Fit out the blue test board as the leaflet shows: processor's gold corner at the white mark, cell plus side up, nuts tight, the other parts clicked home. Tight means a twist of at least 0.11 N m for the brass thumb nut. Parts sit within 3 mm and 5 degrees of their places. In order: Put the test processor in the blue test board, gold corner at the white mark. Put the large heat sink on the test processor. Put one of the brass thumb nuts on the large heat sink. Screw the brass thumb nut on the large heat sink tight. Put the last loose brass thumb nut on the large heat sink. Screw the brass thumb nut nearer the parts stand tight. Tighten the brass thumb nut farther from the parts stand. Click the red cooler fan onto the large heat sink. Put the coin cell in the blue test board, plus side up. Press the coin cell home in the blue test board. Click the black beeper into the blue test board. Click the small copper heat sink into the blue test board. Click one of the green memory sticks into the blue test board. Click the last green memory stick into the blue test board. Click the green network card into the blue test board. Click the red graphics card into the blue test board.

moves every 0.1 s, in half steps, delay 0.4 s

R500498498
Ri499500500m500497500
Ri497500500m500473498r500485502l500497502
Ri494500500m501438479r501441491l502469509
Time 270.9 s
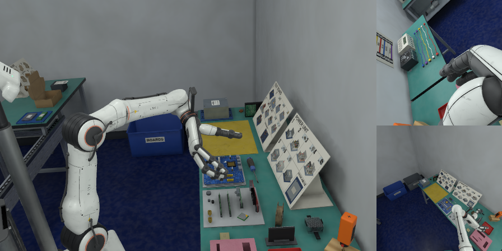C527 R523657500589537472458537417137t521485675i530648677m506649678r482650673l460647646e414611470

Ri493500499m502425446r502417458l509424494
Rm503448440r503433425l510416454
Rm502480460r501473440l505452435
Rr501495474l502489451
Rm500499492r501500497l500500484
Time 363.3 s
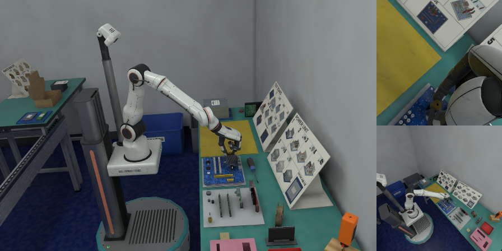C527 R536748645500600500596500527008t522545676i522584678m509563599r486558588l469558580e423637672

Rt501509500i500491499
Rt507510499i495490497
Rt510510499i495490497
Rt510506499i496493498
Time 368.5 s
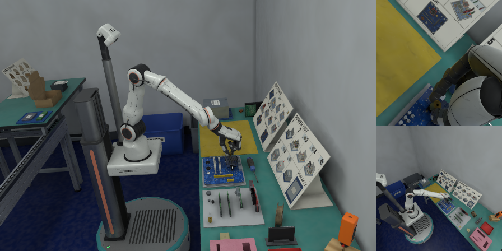C527 R536748645500600500596500527000t514550677i528579678m509563599r486558588l469558580e423637672

Rt500495499i499504500
Rt498496500i500504500
Rt493498500i506501500
Rt487503500i511498500
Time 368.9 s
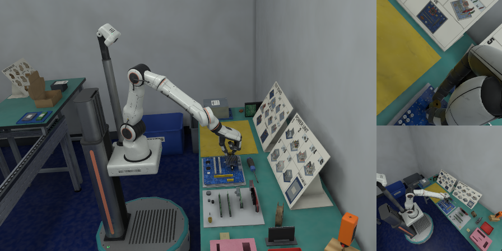C527 R536748644500600500596500527003t523548677i523581678m509563599r486558588l469558580e423637672

Rt486507500i513494500
Rt491508500i509493500
Rt499509500i502492499
Rt506510499i496490497
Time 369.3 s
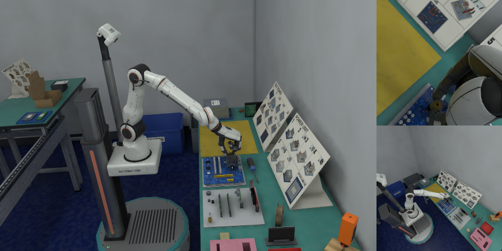C527 R536748645500600500596500527009t518544676i527585678m509563599r486558588l469558580e423637672

Rt509510499i494489497
Rt510506499i496493498
Ri496494498
Rt510506498i496494497
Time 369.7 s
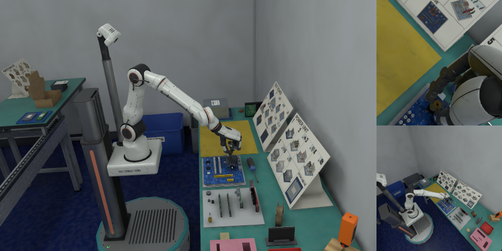C527 R536748645500600500596500527000t507554677i536576678m509563599r486558588l469558580e423637672

R498500500t511507498i496494497
Rt511508497i495493496
Rt512508497i495492496
Rt512509497i495491496
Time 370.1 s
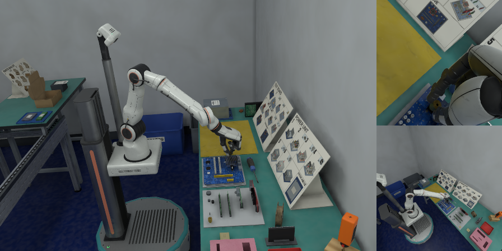C527 R536748645500600500596500527000t510553677i533576678m509563599r486558588l469558580e423637672

Rt511511497
Rt510512497
Rt505500500i499501500
Rt502497500i499504500
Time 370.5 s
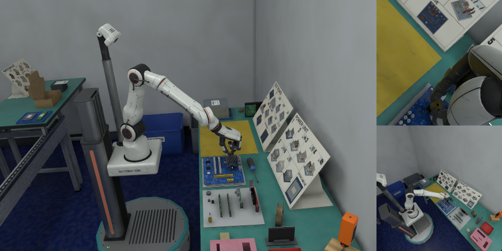C527 R536748645500600500596500527002t515549676i527580678m509563599r486558588l469558580e423637672

Rt500496500i499504500
Rt496497500i503502500
Rt489501500i509499500
Rt485506500i513495500
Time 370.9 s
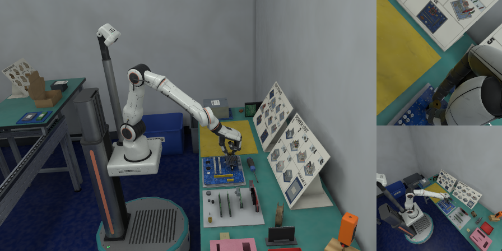C527 R536748645500600500596500527005t522547677i523582678m509563599r486558588l469558580e423637672

Rt487508500i511493500
Rt496508499i505493499
Rt504509499i498491498
Rt509510498i495489497
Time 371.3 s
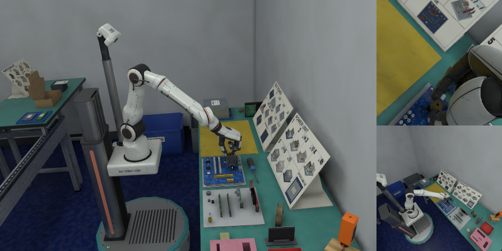C527 R536748645500600500596500527008t515545677i530584678m509563599r486558588l469558580e423637672

Rt510507499i495493498
hold
Rt510506499i496494497
Rt510507498i496494497
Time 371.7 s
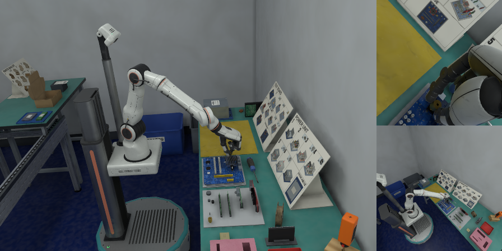C527 R536748645500600500596500527000t508554677i536575677m509563599r486558588l469558580e423637672

Rt511507498i495493497
Rt512508497i495493496
Rt512509497i495492496
Ri496491496
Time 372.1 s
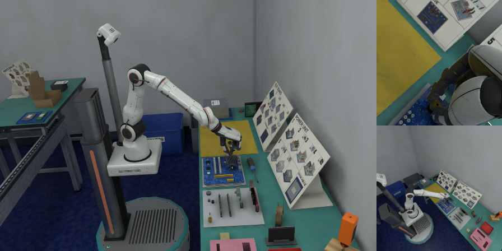C527 R536748645500600500596500527000t511552677i532576678m509563599r486558588l469558580e423637672

Rt510512497
Rt505500499i498500500
Rt504498499i499502500
Rt502496500i499504500
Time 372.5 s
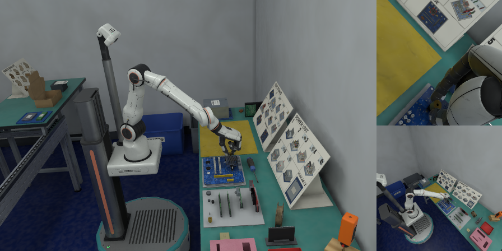C527 R536748645500600500596500527002t517548677i525581678m509563599r486558588l469558580e423637672

Rt499497500i502503500
Rt492500500i507501500
Rt486504500i512496500
Rt486508500i513493500
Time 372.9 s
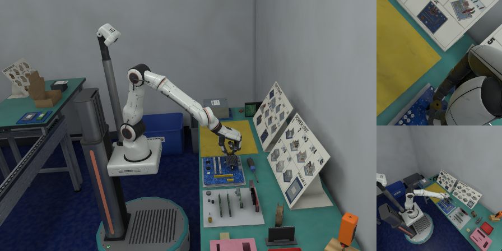C527 R536748645500600500596500527006t522546676i522583678m509563599r486558588l469558580e423637672

Rt492508500i507492500
Rt501509499i500492498
Rt507510499i495490497
Rt509510499i494490497
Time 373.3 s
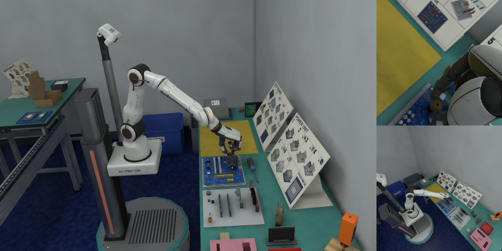C527 R536748645500600500596500527005t511546677i533583678m509563599r486558588l469558580e423637672

Rt510506499i496493498
Rt510506499i496494498
Rt510507498i496494497
R498500500t511508498i496493497
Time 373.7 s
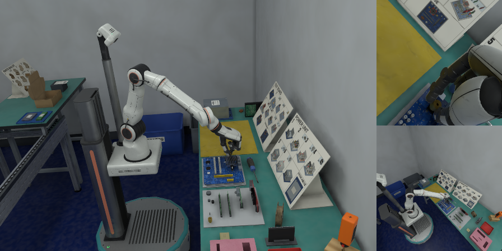C527 R536748645500600500596500527000t508554677i535575678m509563599r486558588l469558580e423637672

Rt511508497i496492496
Rt511509497i495492496
Rt511510496i495491496
hold
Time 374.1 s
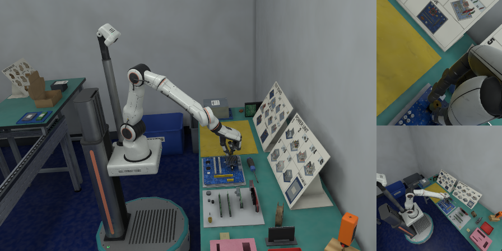C527 R536748645500600500596500527000t512551677i531578678m509563599r486558588l469558580e423637672

Rt508512497
Rt504499500i499502500
Rt503496500i499505500
Rt501496500
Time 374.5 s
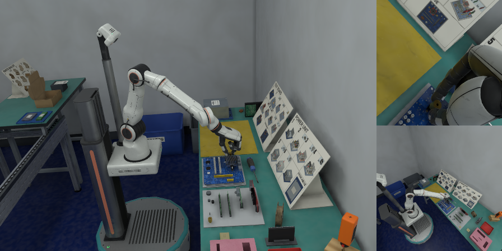C527 R536748645500600500596500527002t519548677i524581678m509563599r486558588l469558580e423637672

Rt494498500i504502500
Rt488502500i510498500
Rt485506500i513494500
Rt490508500i510493500
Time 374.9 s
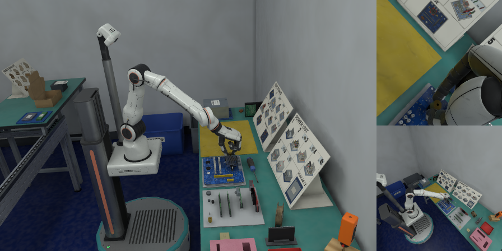C527 R536748645500600500596500527007t523545677i523584678m509563599r486558588l469558580e423637672

Rt497508499i503492499
Rt505510499i497491498
Rt509511499i495489497
Rt510507500i496493498
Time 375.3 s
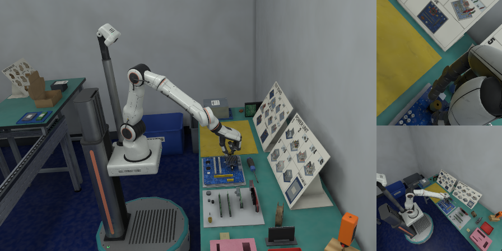C527 R536748645500600500596500527003t508548677i535581678m509563599r486558588l469558580e423637672

Rt509506499
Rt509506499
Ri497493497
Rt509506499i496494497
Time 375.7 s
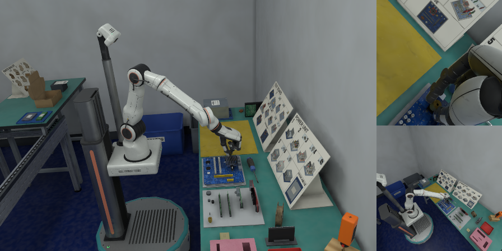C527 R536748645500600500596500527000t509554677i535575678m509563599r486558588l469558580e423637672

Rt510507498
Rt510507498i497493497
hold
Rt510508498i498492497
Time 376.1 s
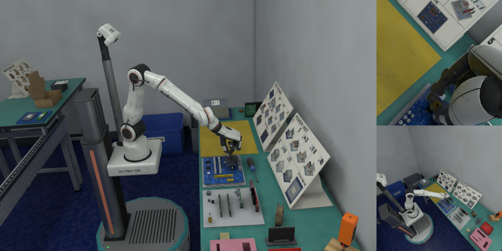C527 R536748645500600500596500527000t509553677i533576678m509563599r486558588l469558580e423637672

Rt502499500i500501500
Rt500497500i502503500
Rt498497500i502504500
Ri503502500
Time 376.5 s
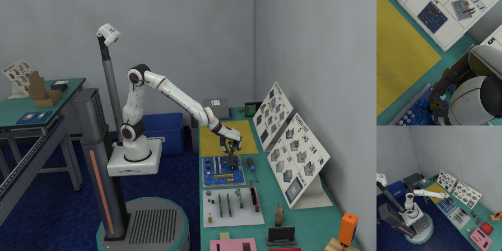C527 R536748645500600500596500527000t511551677i531578678m509563599r486558588l469558580e423637672

Rt496501500i503500500
Rt496503500i504497500
Rt496504500i504496500
Rt499505500i501495499
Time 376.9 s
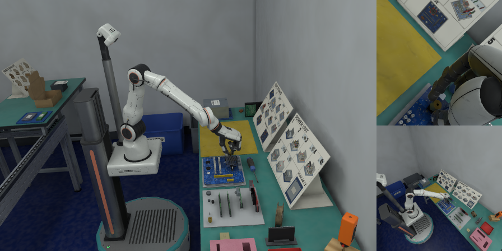C527 R536748645500600500596500527003t511548677i533581678m509563599r486558588l469558580e423637672

Rt504507499i497493498
Rt508510499i494490497
Rt509510498i495490497
Rt510506499i497494498
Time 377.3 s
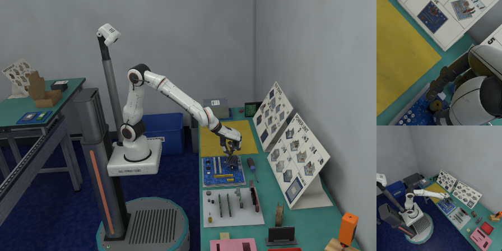C527 R536748645500600500596500527000t506551677i538578678m509563599r486558588l469558580e423637672

Ri497494498
hold
hold
hold
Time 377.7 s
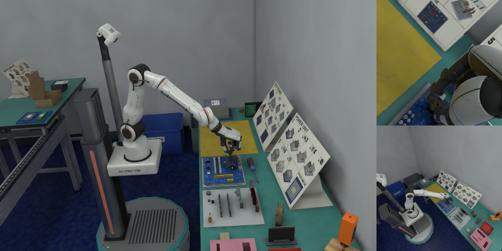C527 R536748645500600500596500527000t508554677i534575678m509563599r486558588l469558580e423637672

hold
Ri498493497
hold
hold
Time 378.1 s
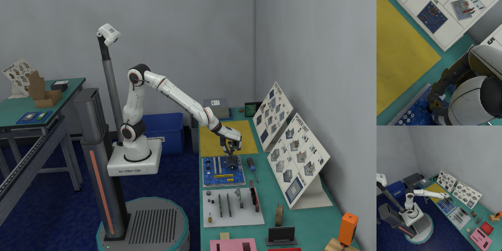C527 R536748645500600500596500527000t511552677i533576679m509563599r486558588l469558580e423637672

Rt503508498i499493497
Rt498502499i502499499
Rt495499500i504502500
Rt498497500i502504500
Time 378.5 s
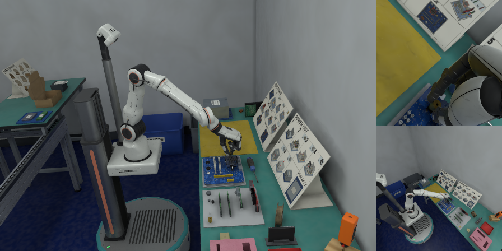C527 R536748645500600500596500527000t511552677i533577678m509563599r486558588l469558580e423637672

Rt503494500i496506500
Rt510493500i491507500
Rt512494500i488505500
Rt498501500i501499500
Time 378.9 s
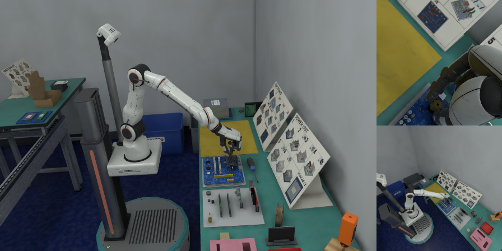C527 R536748645500600500596500527000t507551677i536577678m509563599r486558588l469558580e423637672

Rt499502500i501500500m500499503r500500503l500499502
Rt504501500i496503500m499499507
Rt508499500r500500503l500500502
R498490500t505496500i495505500r500500503l501499502
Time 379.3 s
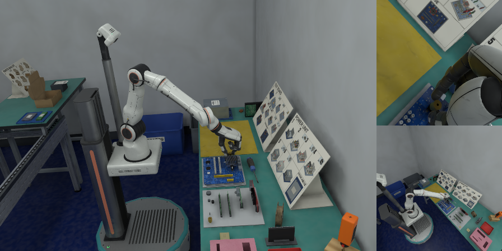C527 R536748645500600500596500527009t518544677i525585678m509563599r486558588l469558580e423637672

R498474500t502495500i498505500r500499502
R497456495493502497500
R493446487480504494500t500498500l501499501
R483444467467504489500
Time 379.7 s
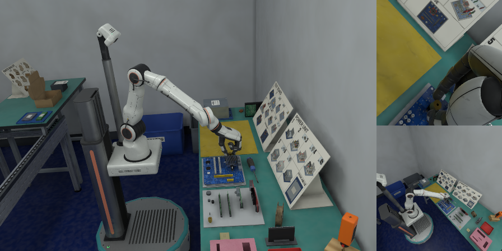C527 R536748645500600500596500527008t521545677i523587678m509562605r486558592l469557583e423637672

R472448437455506483500i499501500
R466458411453506482500
R464468399460506484500
R462478392471508490500
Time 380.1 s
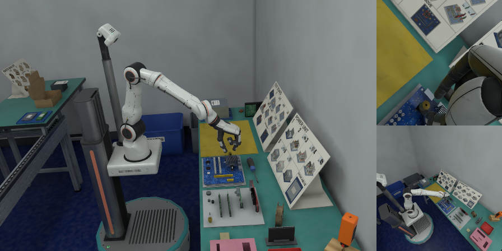C527 R535738642504599490597499525014t522541677i522591678m509562606r486557594l470555585e418635675

R463482385484508493500
R464486381493506495500
R464490379498506498500
R462494381500508498500
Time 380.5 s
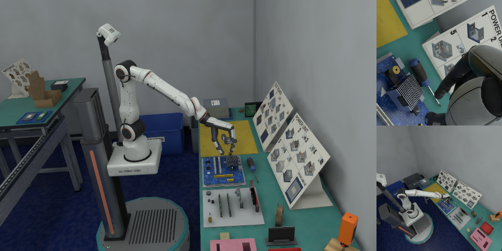C527 R529730621515590460598494521015t521541677i522591678m509562606r486557594l470555585e405633681

R465496385500508498500
R464500383500506498500
R465502385500506498500
R465504385502508498500
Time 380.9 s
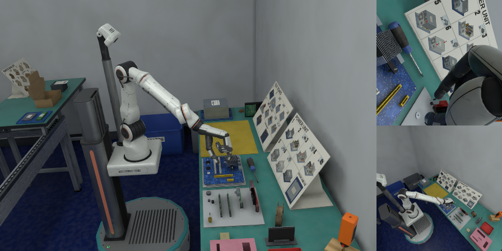C527 R521727595516588456598491517015t521541677i522591678m509562606r486557594l470555585e407633678

R465506385503508497500
R467512384510508500500
R470514388522508506500
R474516399528506508500
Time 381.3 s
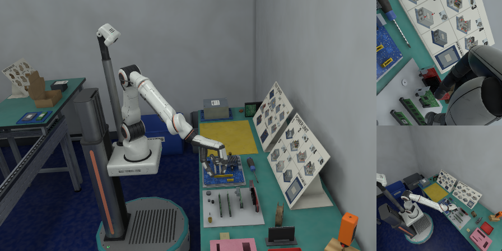C527 R513727569515589456599489512015t521541677i522591678m509562606r486557594l470555585e412635668

R477520413531506510500
R482524428531506510500
R487528439531506510500
R490532453531506510500
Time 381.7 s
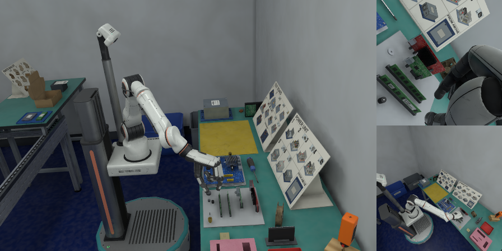C527 R506730544511594468599490506015t521541677i522591678m509562606r486557594l470555585e418642649

R494534473522504507500
R497534488511502504500
R500520498502502502500
hold
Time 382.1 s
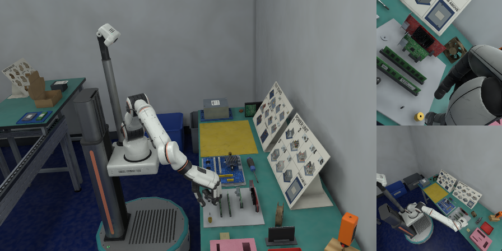C527 R502736531503600492600497500015t521541677i522591678m509562606r486557594l470555585e425659627

hold
hold
R498498502
R500504502
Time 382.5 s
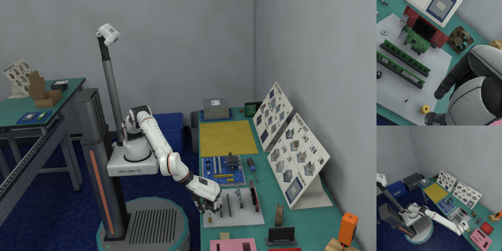C527 R501743528500600501600500498015t521541677i522591678m509562606r486557594l470555585e427671618

R504522501498500498500
R506538501
R505542503500498498500
R500540502
R498532502
